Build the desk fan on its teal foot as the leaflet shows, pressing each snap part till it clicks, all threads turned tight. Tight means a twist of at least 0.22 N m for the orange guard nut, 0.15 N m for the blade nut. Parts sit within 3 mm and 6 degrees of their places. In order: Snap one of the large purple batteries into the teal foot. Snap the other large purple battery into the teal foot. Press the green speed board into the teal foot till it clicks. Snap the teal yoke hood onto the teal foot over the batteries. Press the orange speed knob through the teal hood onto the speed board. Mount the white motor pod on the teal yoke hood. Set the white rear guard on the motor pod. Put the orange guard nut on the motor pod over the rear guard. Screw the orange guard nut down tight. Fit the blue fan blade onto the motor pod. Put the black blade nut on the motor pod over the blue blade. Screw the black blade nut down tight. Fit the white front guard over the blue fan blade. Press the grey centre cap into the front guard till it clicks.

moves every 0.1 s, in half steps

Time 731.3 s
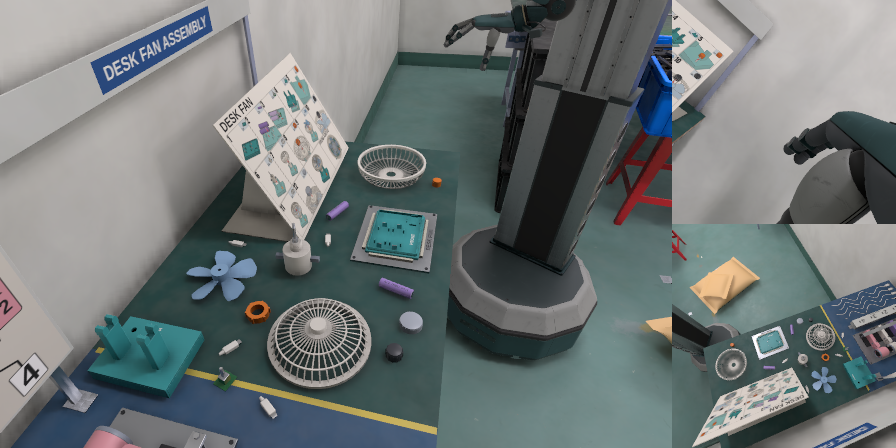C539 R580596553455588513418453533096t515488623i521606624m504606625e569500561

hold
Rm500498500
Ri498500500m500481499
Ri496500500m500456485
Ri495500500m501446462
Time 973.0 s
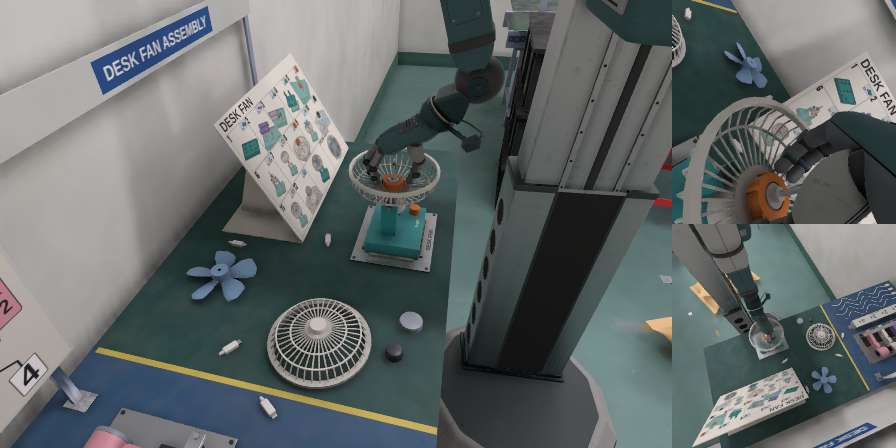C539 R520614429494597524400494498048t515515624i521578625m504579625e532477427

R508504488566432511500
R510504490568438520500
R505504493544462516500
R502502496
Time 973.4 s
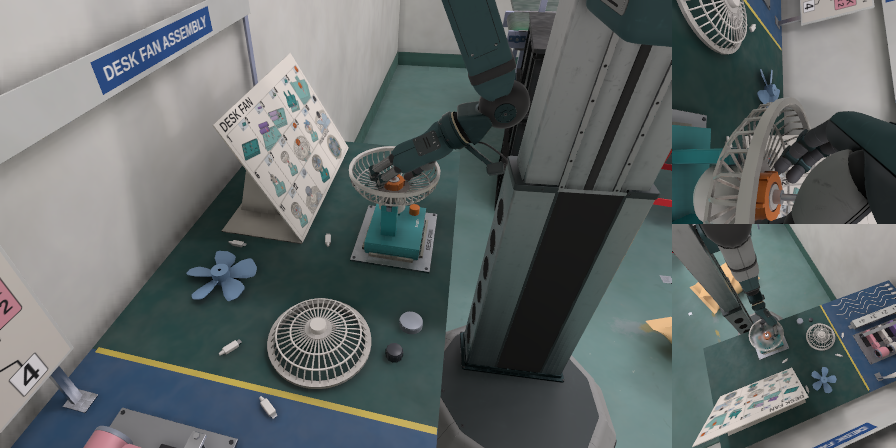C539 R520613428471580552409492460048t515515624i521578625m504579625e528489423

hold
hold
Rt500511500i500489500m500489500
hold
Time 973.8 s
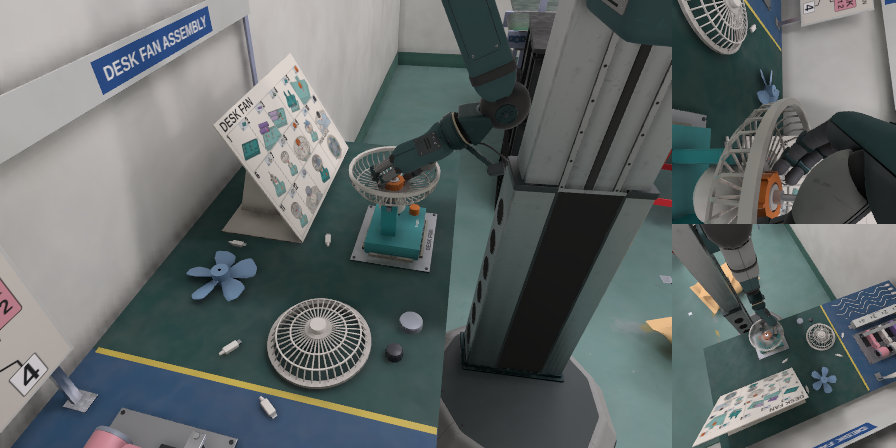C539 R520614428471580552409492460038t515520624i521573626m504573625e528489422

R501500502t500501500i500499500m500501500
R500500503494504499500t501504499i500499499m500503500
R497498505468526490500t501509498i500495498m500502499
R492496509442552480500t501512497i499492498m500497499
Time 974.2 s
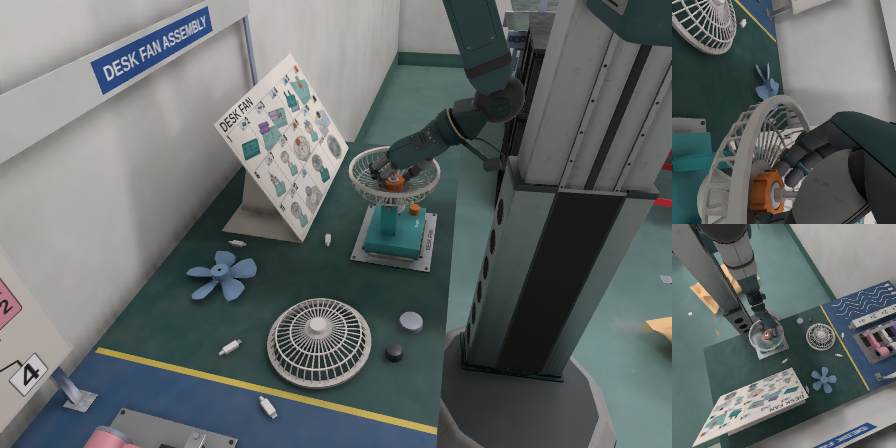C539 R520614428481589542404492474035t515522624i522572625m504573624e529486424

R492494509433566484500t501511498
R493496511435572493500t502511498i499492499m500497500
R496498511441574504500m500496500
R500498510447574514500t502510498i500494499m500497500
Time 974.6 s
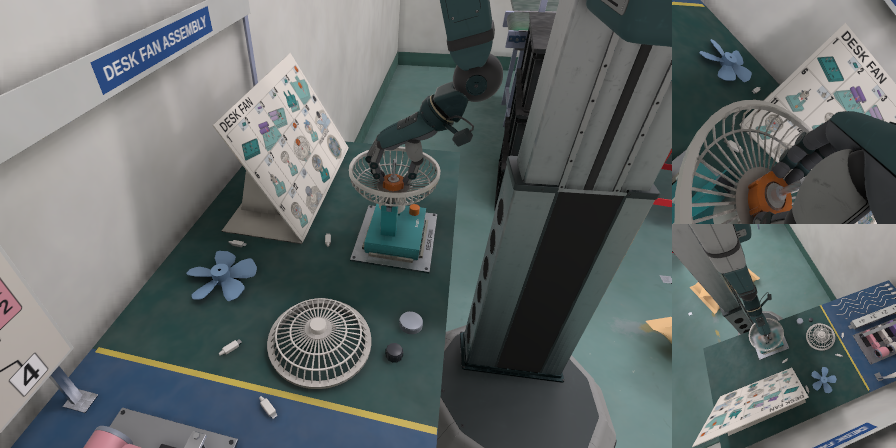C539 R520614429495600501405495530035t515522624i521571625m504573625e532476428

R505500509450572527500t502509499i500496499
R509500508453570541500
R512502506454566555500t502511498i499495499
R512504506459556561500t502512497m500496499
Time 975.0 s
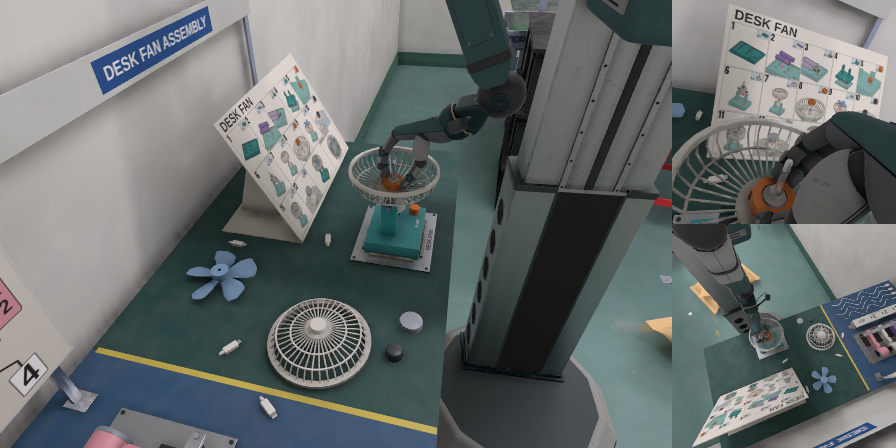C539 R521613429458588477435489575032t515523624i521567624m504574625e532487433

R508504504474534541500m500495499
R503502503491512518500t502513498i500497500m500492499
R500500503
Rm501493498
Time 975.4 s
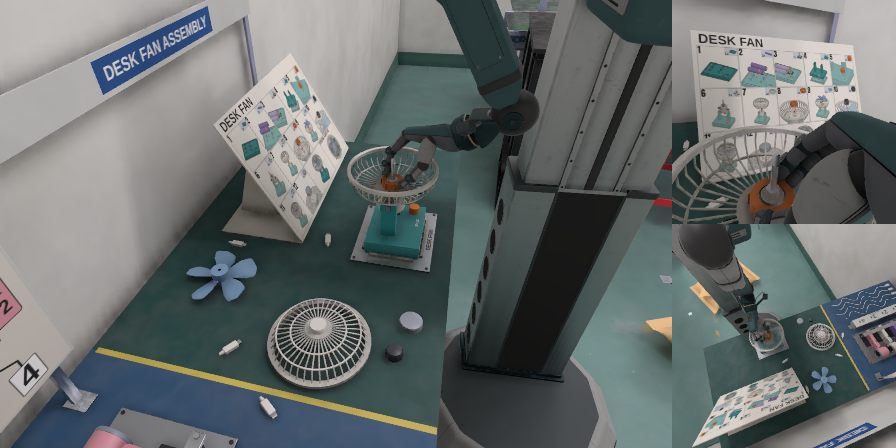C539 R521613429445580476444487582031t515524624i521567625m504573625e532497435

Rt500509498i500498499m501495498
Rt500503499i500499499m500499499
Rt499499500i500501500m500502500
Rt500497500i500504501m500504501
Rt500496500i500506501m500505501
Rt500493500i500509500m500505500
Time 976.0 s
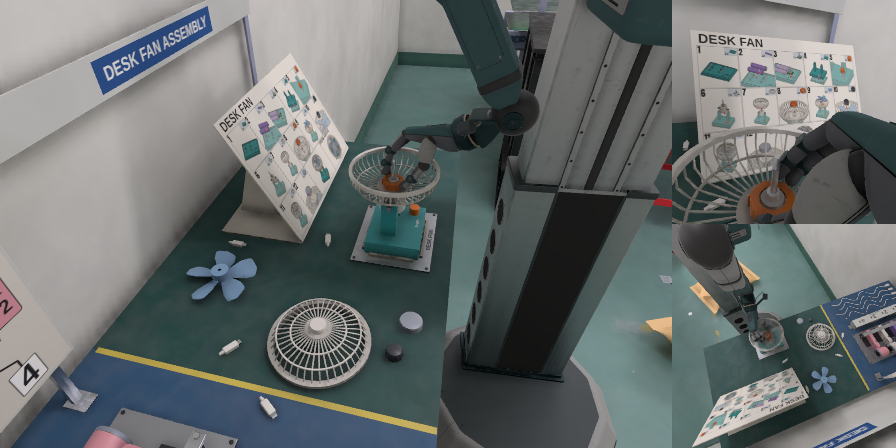C539 R521613430445580476444486582039t514520624i521570625m504577626e532497435

Rt501494500i500507500m500502500
Rt501495500i500505500
Rt500499500
Rt500501500
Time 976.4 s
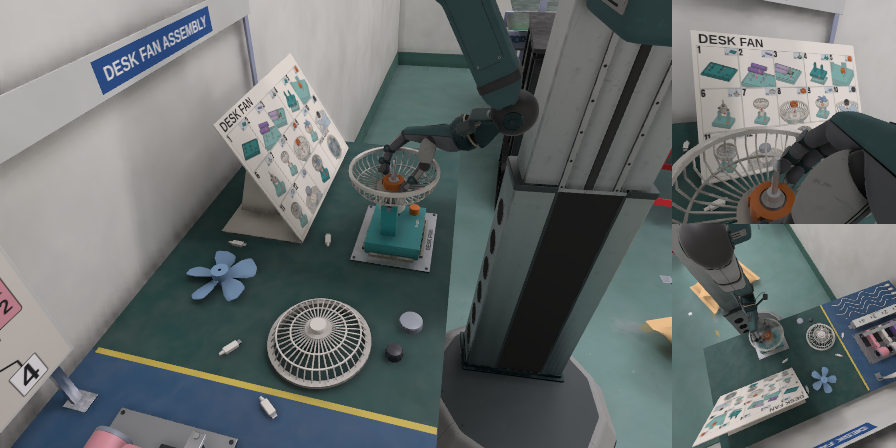C539 R521613430445580476444486582049t515514624i521578625m504579626e532497435

R499500498503496495500
R492500496519476469500
R489498496536454445500
R489496493543438442500
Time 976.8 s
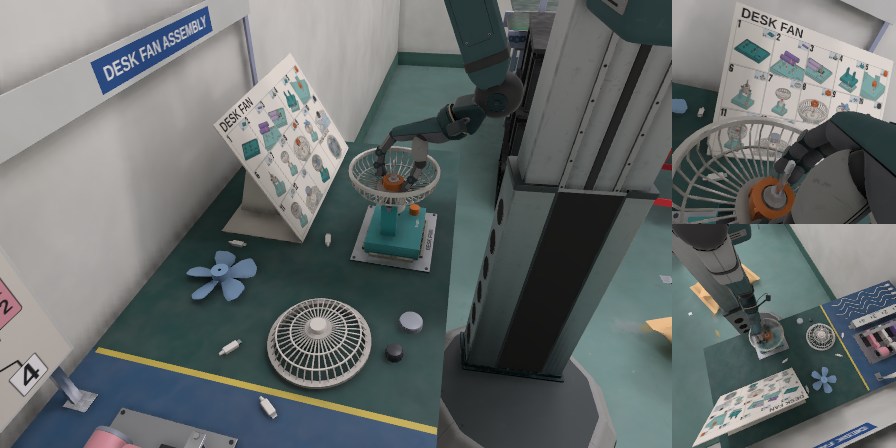C539 R520614429472594482424490564048t515515624i521578625m504579626e532487433

R491496492545432451500
R494498492548428464500
R497498490551426477500
R500500490555426492500
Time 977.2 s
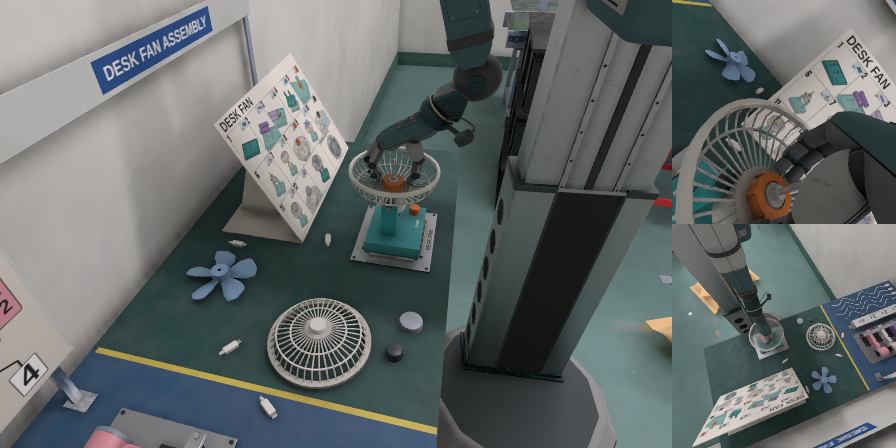C539 R520613429497599513401495513048t515515624i521578625m504579626e532476428

R503502487560428501500
R507504489566432511500
R510504490566438521500
R507504492544462516500
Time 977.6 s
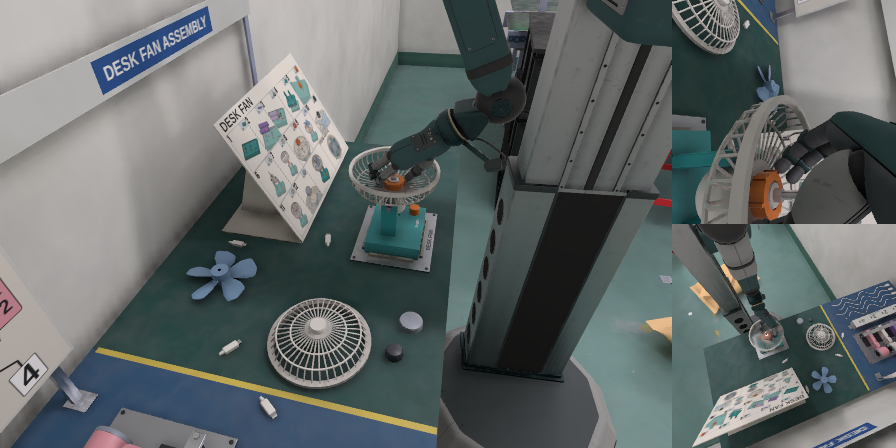C539 R521614428473582550407492463048t515515624i521578625m504579626e529486423

hold
R500500500
R501500502500500500500
hold
hold
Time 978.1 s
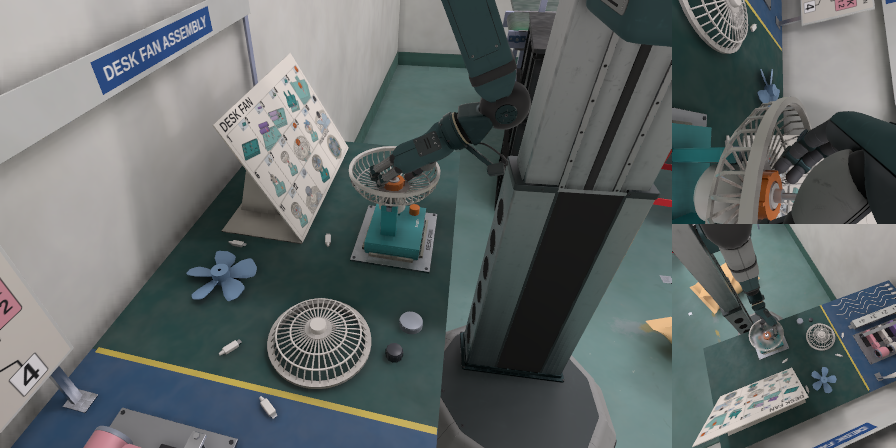C539 R521614428471580552408492461048t515515624i521578625m504579626e528489423

Rt500506500i500494500m500493499
Rt500502500i500499500m500499499
R500498497t500506499i500497499m500498499
R499498498494504499500t500504500i500496500m500495500
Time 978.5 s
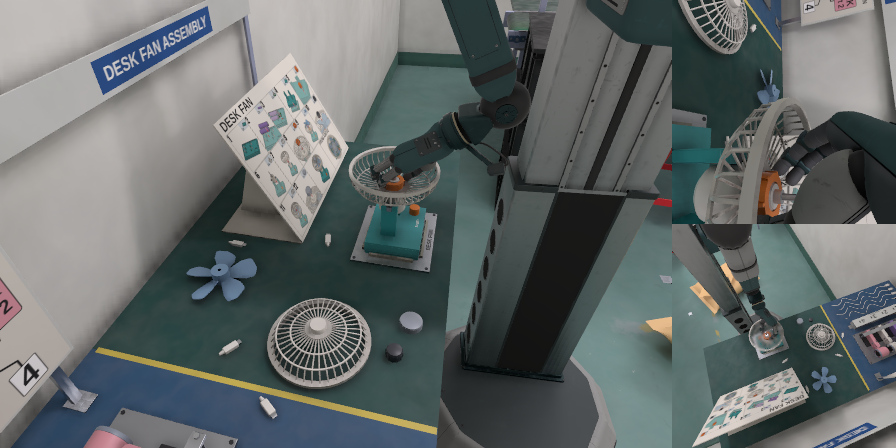C539 R521613428471581551408492461040t515520624i521574625m504575625e528489422

R495498504468526490500m500496500
R492496509444552481500t500498500i500502500m500496500
R492496512433566484500i500503500m500496500
R496496511437572492500t500501500i500499500m500501500
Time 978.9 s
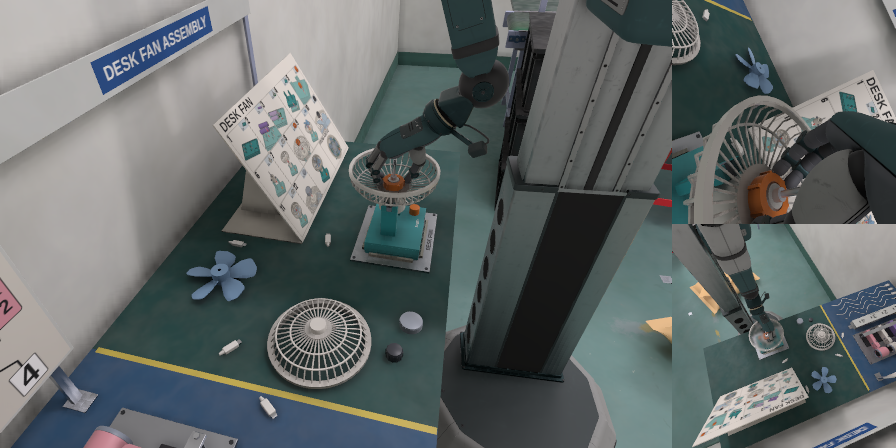C539 R520614428492596526400493495039t515519624i521575625m504571625e531478426

R499498508443572503500t501508499i500495500m501500500
R500498510447574514500t501511499i500493500m500499500
R505500509451572529500i500494499m500496499
R508500509453570541500t502511498i500494499
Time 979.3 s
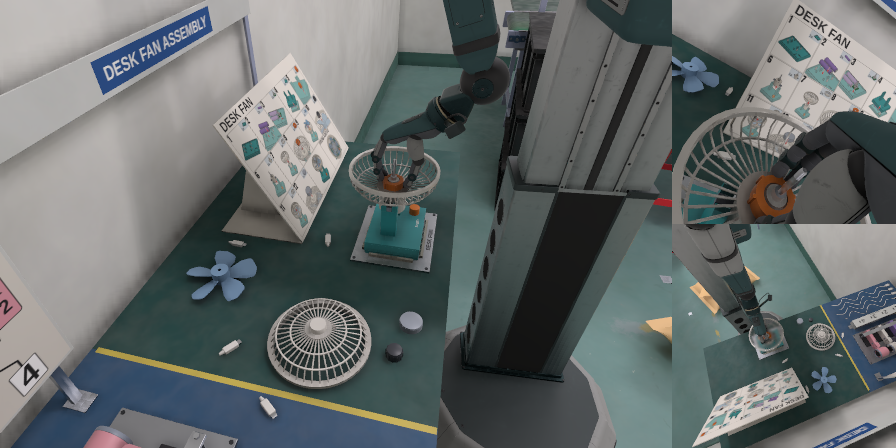C539 R520613429482597486417493555036t512520624i522571625m504572625e532479430

R498500501505494496500t504511498i499495499
R496500498i499497499
Rm500494499
Rt499511499i500496500
hold
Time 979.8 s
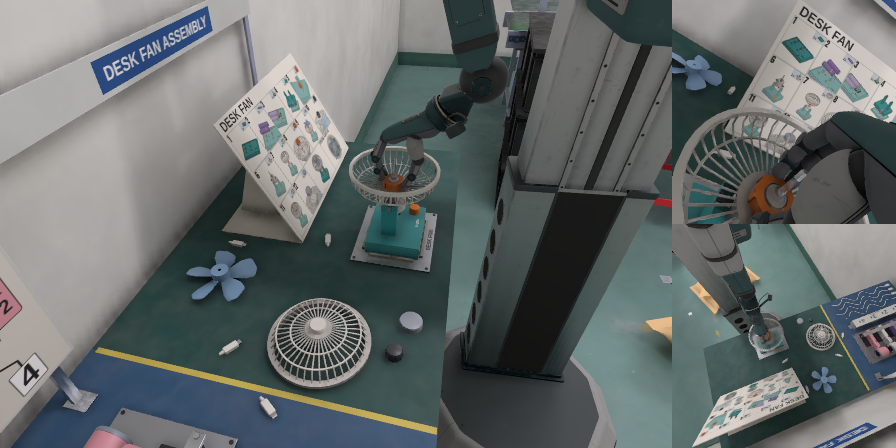C539 R520613429488599491412494547035t517520625i521570625m504571625e532478430

Rt498510499i500497500m501496499
R499502498t499504499i500499499m500499499
Rt500499500i500501500m500501500
Rt500497499i500503500m500503500
Rt500496499i500505500m500505500
R500500500500500500500t500496499i500507500m500506500
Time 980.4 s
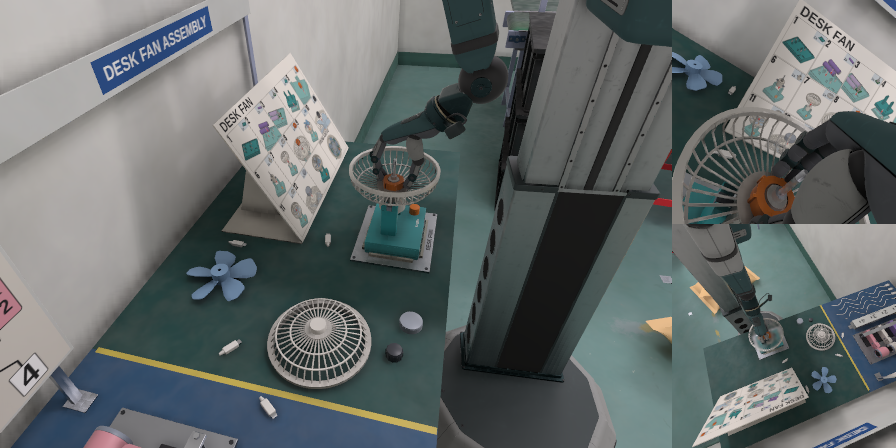C539 R520613429488599491412494547041t517517624i521573625m504574625e532478430

R500500500t499498500
hold
R499500498502498499500
R497500497517476489500
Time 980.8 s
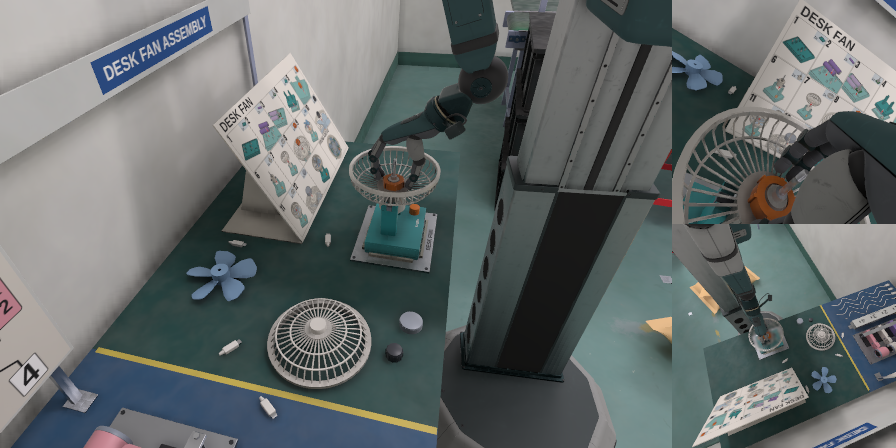C539 R520613429489599491412494546048t516515624i521578625m504578625e532478430

R497502493536446481500
R498502491550430483500
R501500489556428493500
R504500492538450500500
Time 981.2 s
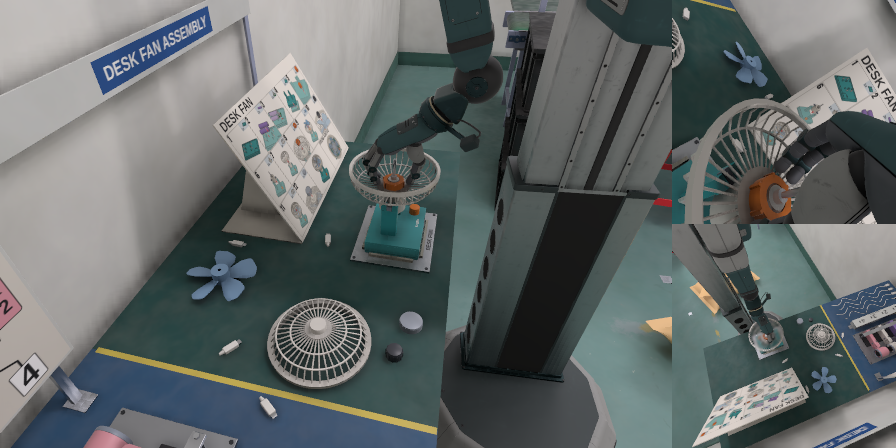C539 R520614428495597522400495500048t516515624i521578625m504578625e531477426

R502500496516480500500
hold
hold
Rt499510500i500491500m500490500
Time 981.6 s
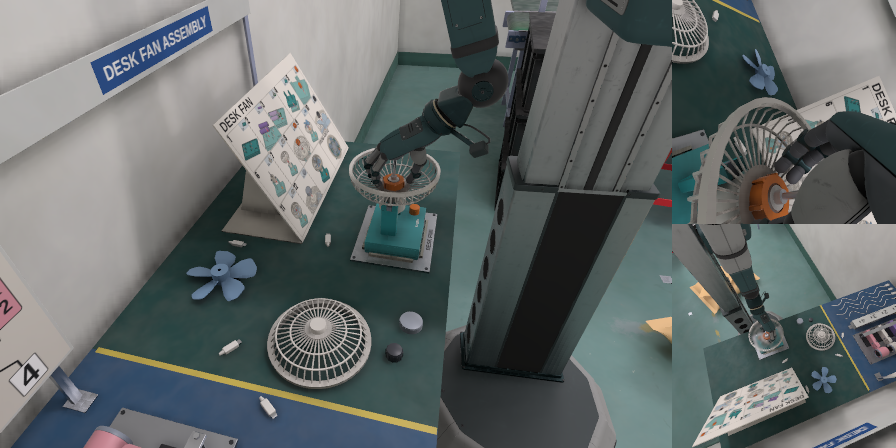C539 R520614428493596528401495491048t516515624i521578625m504578625e531478425

Rt500504500i500498500m500499500
Rt500511498i500494499m500497499
Rt500499500i500501500m500495500
Rm500495500
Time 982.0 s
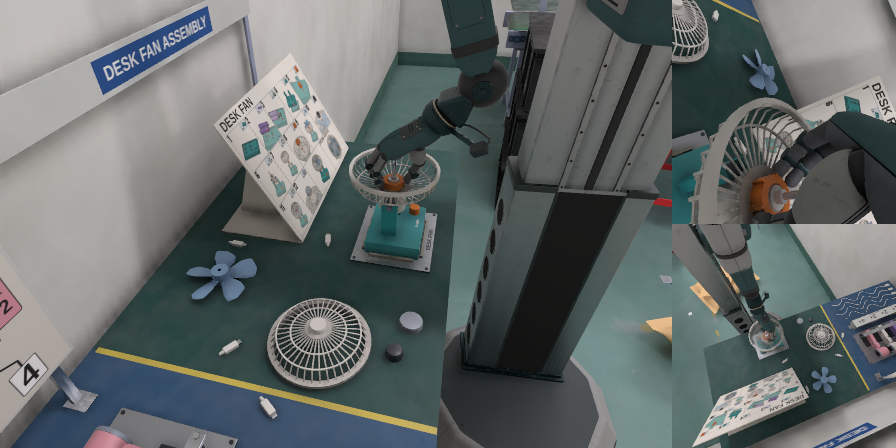C539 R520614428493596528400495491037t515521624i521574625m504573625e531478425

R498498501497504500500t500499500m500501500
R498500504483520498500t500509498i500495499m500500499
R498500507469540500500t501517497i500490499m501496499
R499498508463548502500t502520496i499488498m501493498
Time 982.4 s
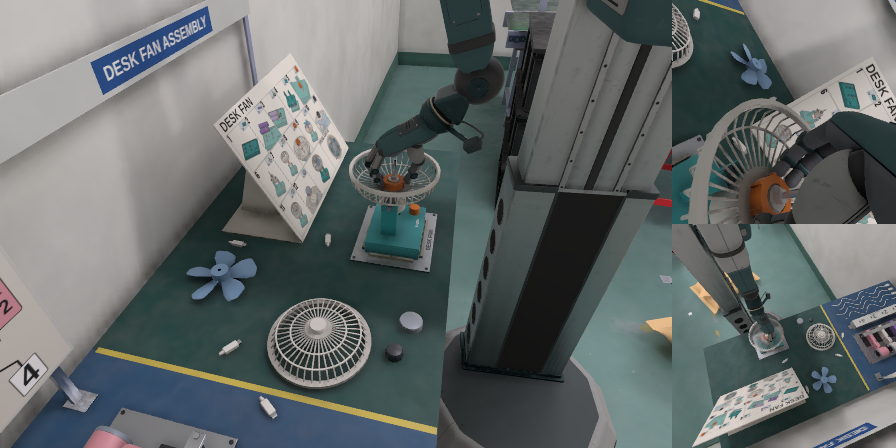C539 R520614428497598517400496507035t514522624i521571625m504573625e532476426

R499500508463550505500t503519496m500492498
R501500507465550511500t505521495i499490498m500489497
R503498507469548515500t508521495i499491498
R503500507482530512500t511521495
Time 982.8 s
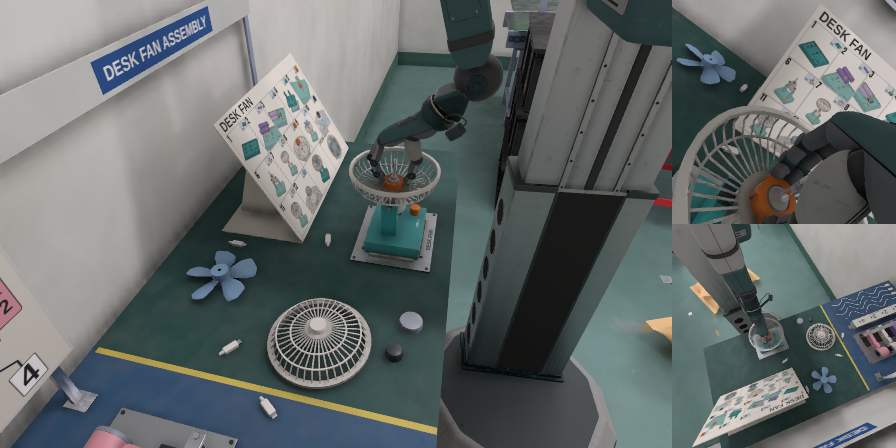C539 R520614428492599492410496543033t507523623i522569625m504573625e532477429

Rt513521495
Rt515521495
hold
R500500500500500500500t517521495m500489497
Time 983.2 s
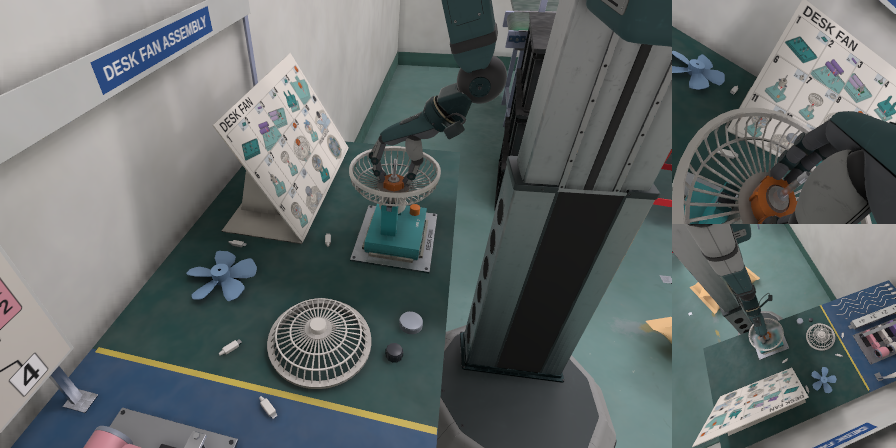C539 R520614428489599490411495546033t507523623i522569625m504573625e532478430

hold
Rt518522495
hold
Rt513519496i498492498m500491498
Rt506508499i499497499m500496499
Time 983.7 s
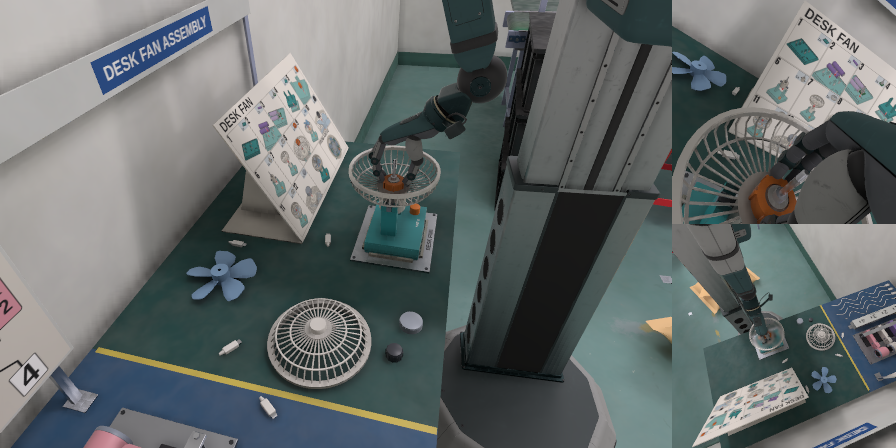C539 R520613428489599490411495546033t508523624i522569625m503573625e532477429

Rt500499500i500501500m500501500
Rt500497500i500503500m501503500
Rt501495500i500505500m500504500
Rt505493501i500508500m501506500
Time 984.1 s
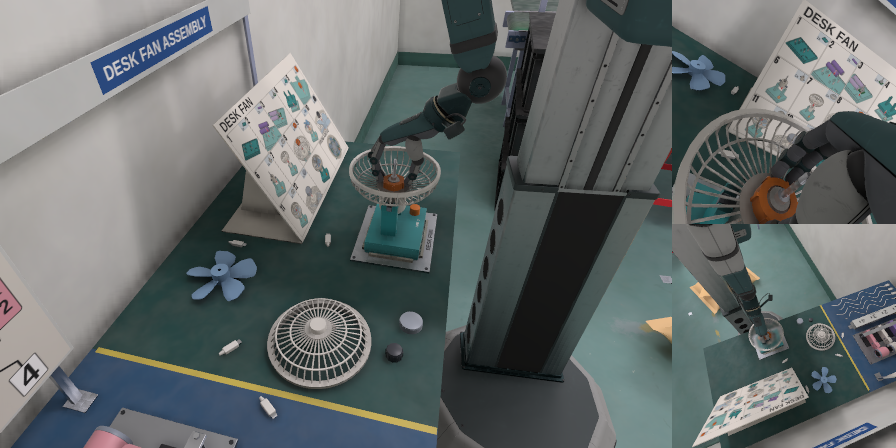C539 R520613428489599490411495546040t506519623i522572625m504576625e532478430

Rt508494501i499506500m500504500
Rt507497501m501500500
Rt504500500m500498500
R500500500
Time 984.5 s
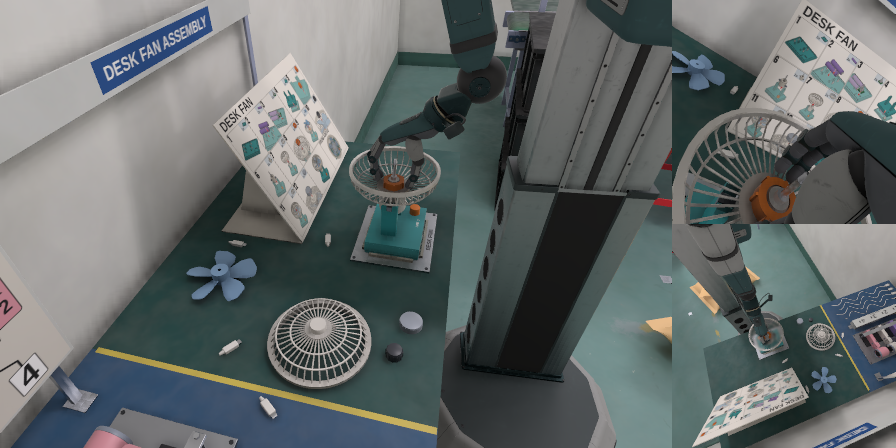C539 R520614428489599490412495546048t515515624i521578625m504578625e532478430

hold
hold
R501484504500502500500t500497500i500504500m500504500
R502466506t501494500i500507500m500507500
R501452504m500506500
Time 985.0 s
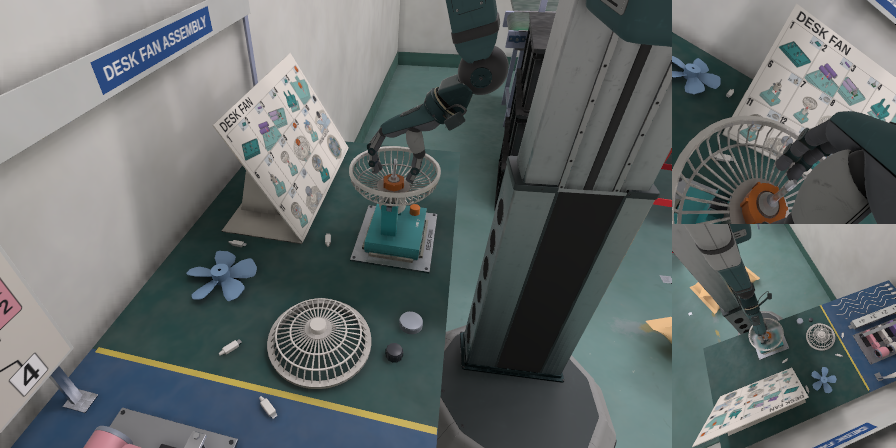C539 R520609429489599490412495547057t515511624i521583625m504583625e533474430

R500444500
R500442500t500498500
R502450499
R502472499499500498500
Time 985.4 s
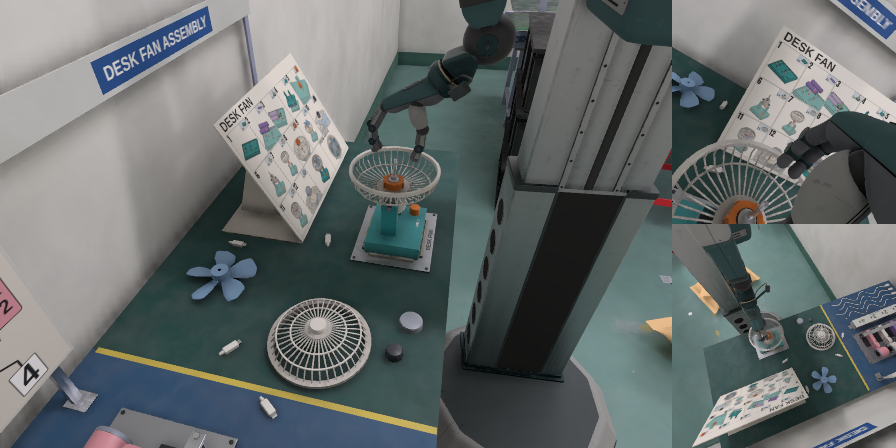C539 R520597429489599490412495547061t515509624i521585625m504585625e538461429

R499490498
hold
hold
hold
Rt500498501i499503501m500495498
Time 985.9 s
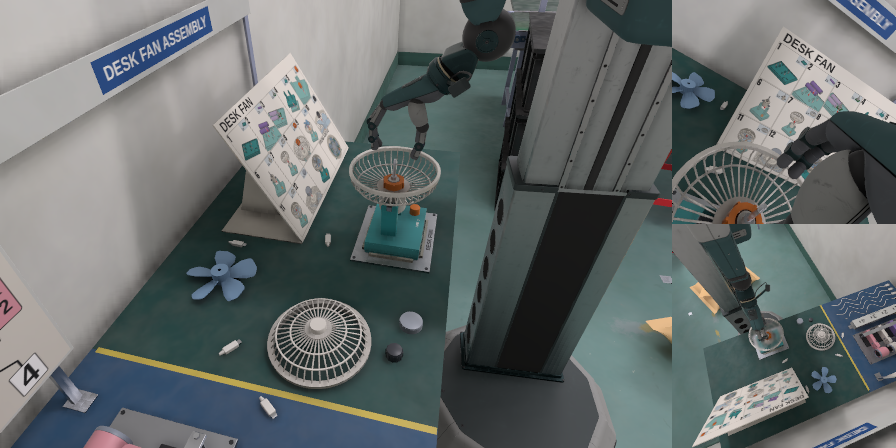C539 R520597429490599490412496547061t515509624i521585625m504585625e538460428

Rt500491501i498510501m500481490
Rt500485500i496514500m501463470
Rt500483498i495516498m502467457
Rt500488498m502482463
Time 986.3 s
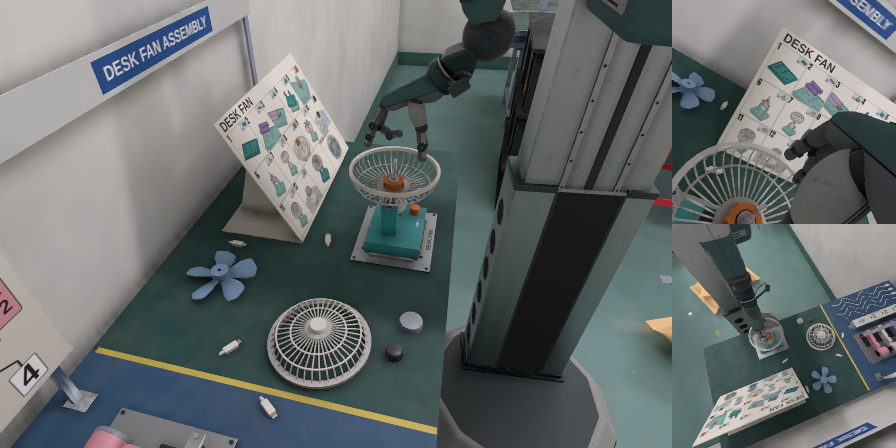C539 R520597429490599490412496547068t515492624i516603625m505545587e538460428

hold
Rm500499493
hold
R496500498t500505501i500495501m500500499
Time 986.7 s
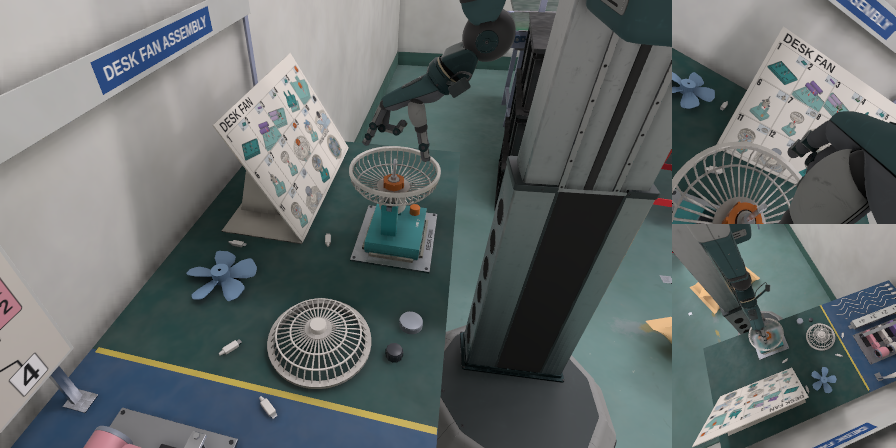C539 R520597429490599490412496547071t515488623i515605624m506544575e538460428

R472502491497500503500t500511501i500489501
R446504482492500506500t500515501i500486501
R423506472489502509500t500513500i500487500
R408506466488502510500t500512500i500487500
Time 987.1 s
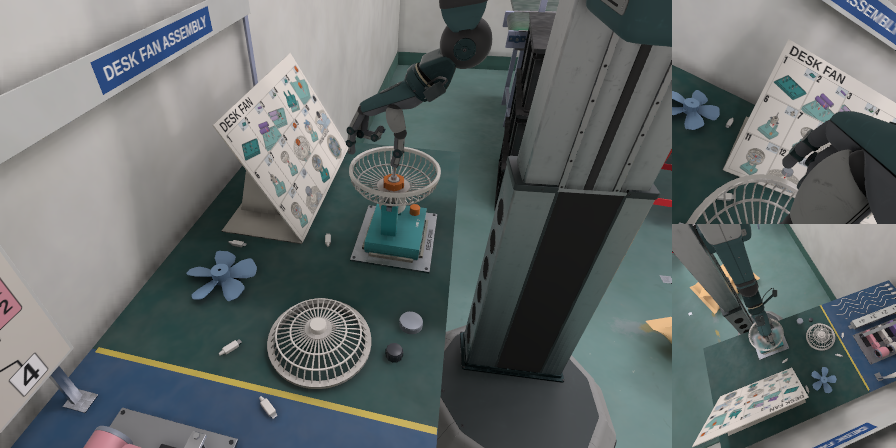C539 R507598424485598484413494548046t515505624i515588625m506544575e537461424

R404506464486504511500t500502500i500498500
R404504464485504510500t500512500i500489500m500500498
R404506464485504510500t500505500i500496500m500500499
R401506464485506510500m500500501
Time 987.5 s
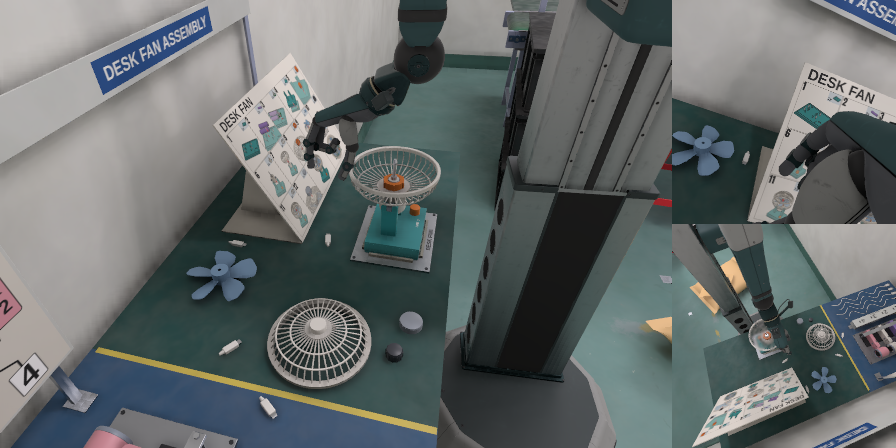C539 R486600416478594474415494552033t515514625i515579625m506544573e533465417

R401508464485506510500t500507499i500492499m500499500
R404514464483508508500t500499500i500501500m500500501
R408526466483508508500t500498500
R414540470486508509500t500497500
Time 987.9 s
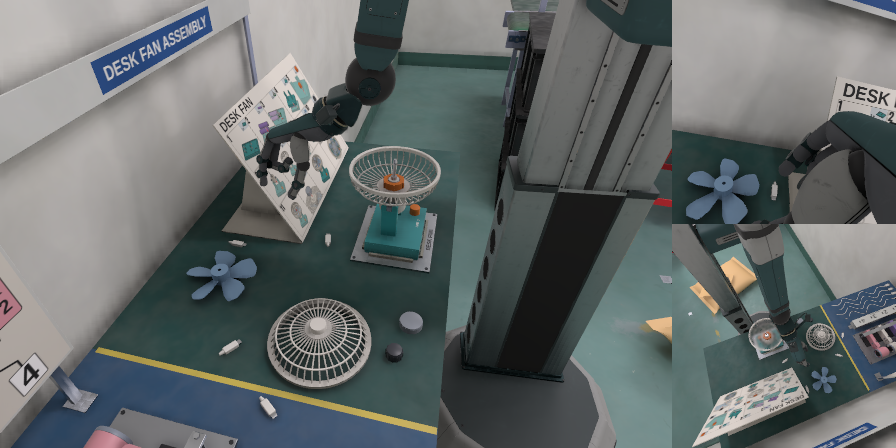C539 R465604407471589464418496557033t515514624i515580625m506544575e530473411

R422558473486506509500
R431572476488506507500
R441582481489506506500
R449588482491506505500
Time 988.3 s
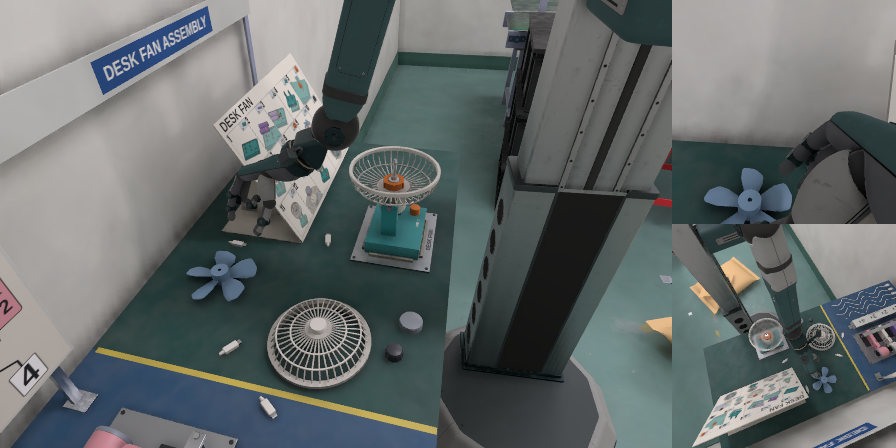C539 R450620401466584458421498561033t515514624i515580625m506544575e526493408

R455590485491504505500
R457586488493504503500
R465570492494504505500
R476552496495504504500
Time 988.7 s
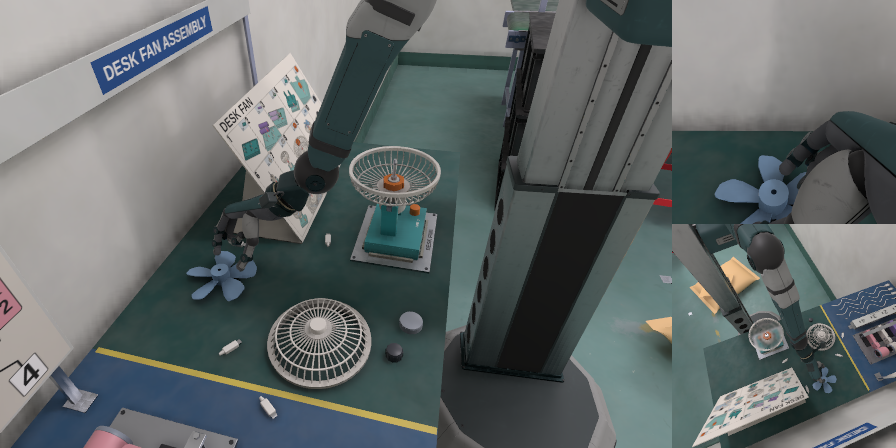C539 R441636398463581454422500563033t515514624i515580625m506544575e529517405

R490528500
hold
R500502503
hold
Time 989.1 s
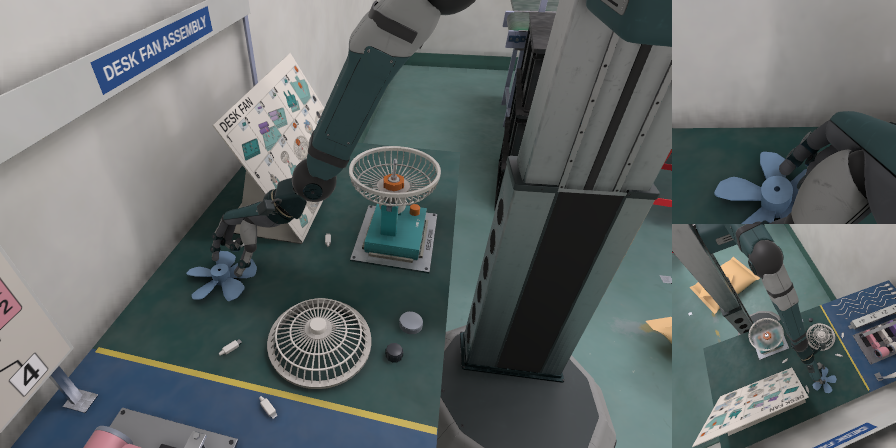C539 R440638398462580454423500563033t515514624i515580625m506544575e530523405

R501500502
hold
hold
R497492500518484501500t500501500
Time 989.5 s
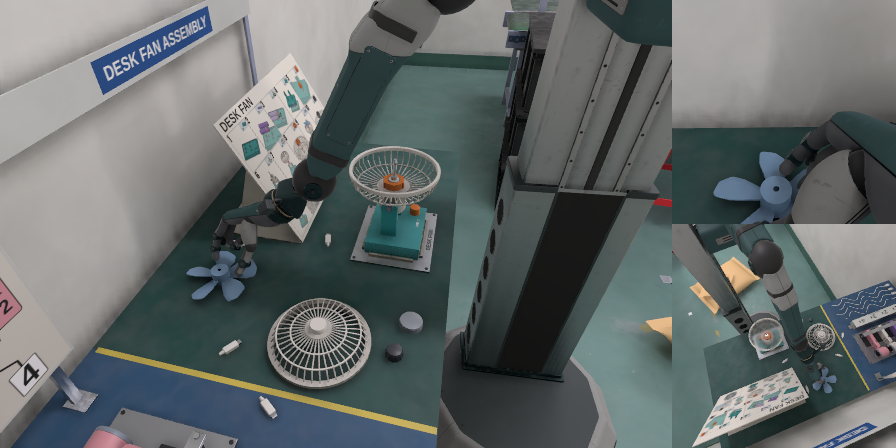C539 R440638398463581455422499562033t515514624i515580625m506544575e530523405

R495482497537468501500t500507500i500494500m500500499
R493480495542464502500t500502500i500497500
R493482498542464502500t500508499i500492499m500500499
R495486497542464502500t500498500i500501500m500500501
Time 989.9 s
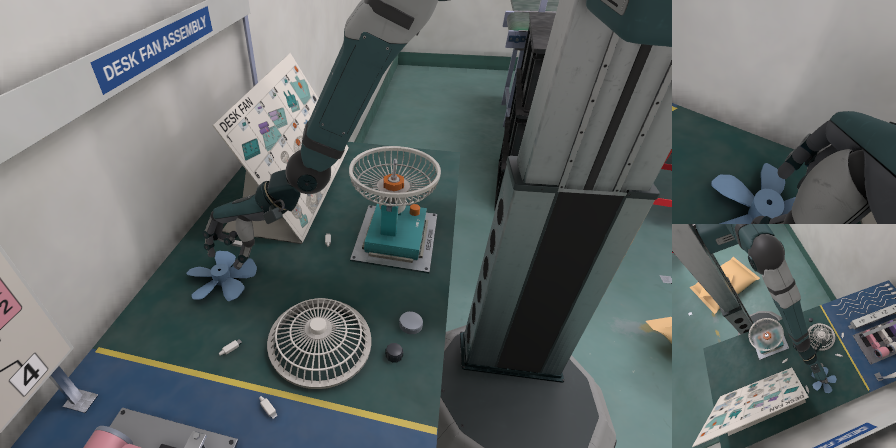C539 R439635398471592474408482536024t515520624i515574625m506544574e529519405

R493486495542464502500m500500501
R495492494545462502500
R496496495545464502500
R495498497542464502500
